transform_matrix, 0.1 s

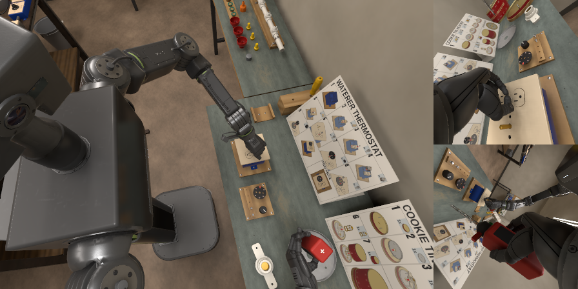R 494 -229 291, 79 56 -26, -58 82 0, 36, tips 19 10 104, 17 59 106, 2 57 106, -10 55 102, -24 83 88. L 456 117 95, 11 6 -99, -50 87 0, 0, tips 15 -30 90, 16 -45 92, 5 -38 52, -8 -35 49, -17 -34 46. Base. Camera 286 -184 953, 3 40 -92, 98 -20 -6
right matrix: -0.214 -0.578 0.788 0.494 -0.152 0.816 0.557 -0.229 -0.965 0.000 -0.262 0.291; gripper: 0.036; thumb: 0.019 0.010 0.104; index: 0.017 0.059 0.106; middle: 0.002 0.057 0.106; ring: -0.010 0.055 0.102; little: -0.024 0.083 0.088
left matrix: -0.859 -0.501 0.106 0.456 -0.497 0.865 0.064 0.117 -0.124 0.002 -0.992 0.095; gripper: 0.000; thumb: 0.015 -0.030 0.090; index: 0.016 -0.045 0.092; middle: 0.005 -0.038 0.052; ring: -0.008 -0.035 0.049; little: -0.017 -0.034 0.046
base: 0.000 0.000 0.000

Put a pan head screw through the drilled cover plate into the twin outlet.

right matrix: -0.214 -0.578 0.788 0.494 -0.153 0.816 0.557 -0.229 -0.965 -0.001 -0.263 0.292; gripper: 0.021; thumb: 0.015 0.038 0.098; index: 0.017 0.045 0.102; middle: 0.003 0.048 0.103; ring: -0.011 0.052 0.101
left thumb: 0.016 -0.035 0.088; index: 0.017 -0.041 0.090; ring: -0.008 -0.035 0.048; little: -0.017 -0.033 0.047
